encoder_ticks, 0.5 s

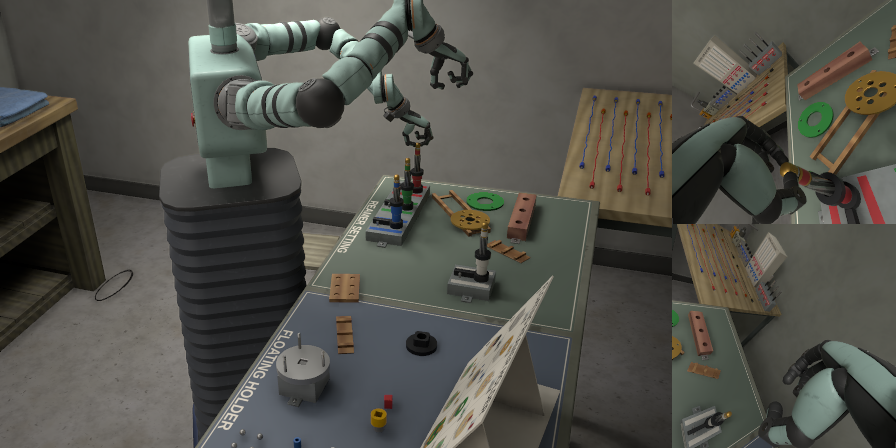R joints 83 90 -50 106 120 -100 70, 457 -334 1392, 0 0 -100, 100 0 0, 14, tips 14 21 91, 14 58 92, 5 36 62. L joints 77 47 -89 101 63 -71 103, 516 107 1066, 0 0 -100, -100 7 0, 4, tips 15 -26 90, 15 -48 91, 5 -36 59. Torso joints 427. Base. Camera -50 -1846 1952, 14 86 -49, 98 -18 -3
2990,3068,1484,3256,3408,911,2843,14,14,21,91,14,58,92,5,36,62,2924,2578,1038,3194,2770,1236,3222,4,15,-26,90,15,-48,91,5,-36,59,427,0,0,2048

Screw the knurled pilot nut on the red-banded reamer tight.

2990,3067,1484,3255,3408,912,2841,14,14,20,91,14,58,92,5,36,62,2950,2636,984,3103,3054,1649,2333,0,17,-43,81,19,-33,81,5,-36,55,427,0,0,2048
